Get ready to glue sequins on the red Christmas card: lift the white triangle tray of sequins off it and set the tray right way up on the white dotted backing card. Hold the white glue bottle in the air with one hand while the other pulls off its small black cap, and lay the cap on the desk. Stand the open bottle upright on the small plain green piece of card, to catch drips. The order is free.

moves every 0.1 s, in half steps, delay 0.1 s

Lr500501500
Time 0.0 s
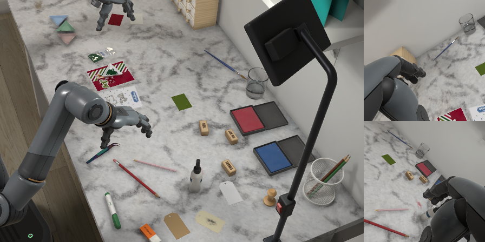C548 R478784487500600499580500559096t517487622i529606624m506607625r482607621e407799436 L463777600500600500419500441096t517513622i529394623m506393625r482393621e367742632

L498506502500496500500t500495502i499506501m500506500r501506500
L498514504500492500500t500489502i499511501m500512500r501512500
L497528510500484500500i499511501m500512500r501512500
L494544513500474500500t500489500i499510500m500512500r501511500
L492558515500468500500t500497500i500505500m500505500r500505500
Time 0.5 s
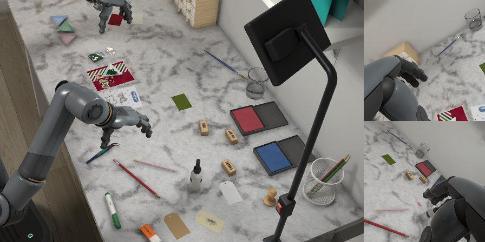C548 R478784487500600499580500559096t517487622i529606624m506607625r482607621e407799436 L463781601500600500425500434081t517502624i528406625m506405625r483405621e368743632

L490564517500464500500t500497500i500504500m500504500r500504500
L490564519500464500500i500501500m500501500
L490564519500462500500t500488500i500505500m500503500
L492564519502462500500t500499500i500501500m500501500
L492566517502462500500t500496500i500504500m500503500
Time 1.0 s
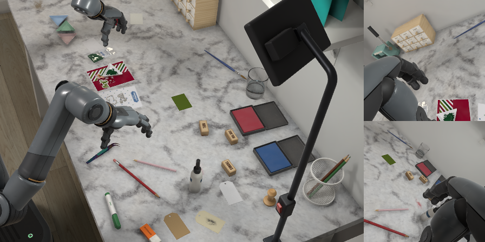C548 R478784487500600499580500559096t517487622i529606624m506607625r482607621e407799436 L460798606501600499451500413065t517493624i527412625m506411625r484411621e370748631

L490564517500464500500t500503500i500498500m500499500
L490564519500464500500m500499500
L490564519500464500500m500499500
L490564519500464500500
L490566519500462500500
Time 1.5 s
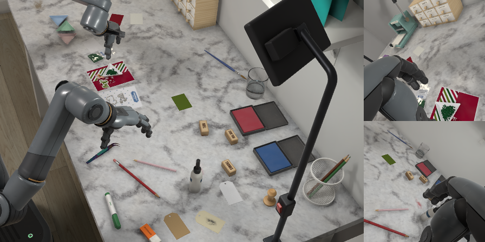C548 R478784487500600499580500559096t517487622i529606624m506607625r482607621e407799436 L458816611500600500483500401068t517495624i527411625m506411625r484411621e374756627

L492564519500462500500
L492562517500464500500e513544477
L492560517500466500500
L492548513502474500500
L495532509502482500500
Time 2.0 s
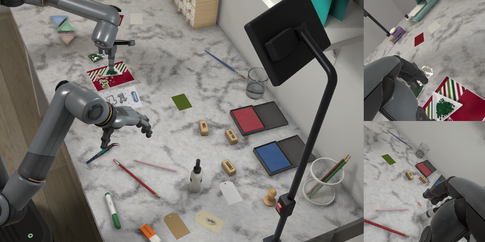C548 R478784487500600499580500559096t517487622i529606624m506607625r482607621e407799436 L456833616500600500517500401068t517495624i527411625m506411625r484411621e377766622

L496516503500490500500
hold
hold
hold
hold
L502508502
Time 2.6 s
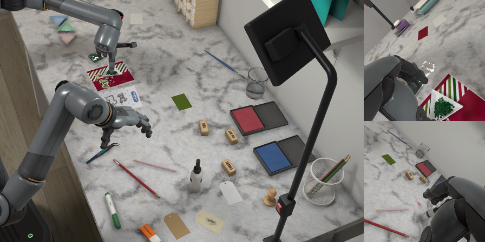C548 R478784487500600499580500559096t517487622i529606624m506607625r482607621e407799436 L455836616500600500523500403068t517495624i527411625m506411625r484411621e378769620

L501518504
L501532506502500500500
L501542508
L499542506
L500534502
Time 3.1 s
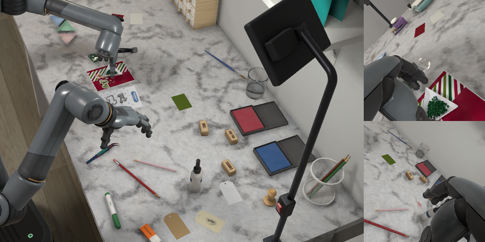C548 R478784487500600499580500559096t517487622i529606624m506607625r482607621e407799436 L455843618500600501523501403068t517495624i527411625m506411625r484411621e379772618

L500524500
L500516500
Li500501500r500502500
L498508500t500494500i500504500m500503500r500501500
Lt500492500i500505500
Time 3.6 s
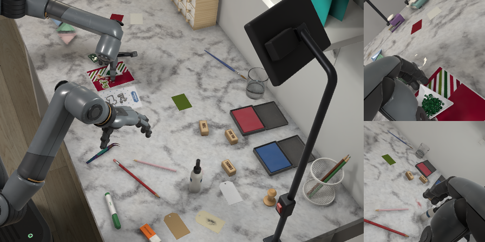C548 R478784487500600499580500559096t517487622i529606624m506607625r482607621e407799436 L455847618501600501523500403068t517496624i527411625m506411625r484412621e379774617

Lt500491500i500505500r500505500
Lt501491500i500505500m500504500
L500506502t501491500
L500504502500500502500t501494500i500502500
Lt500497500m500503499
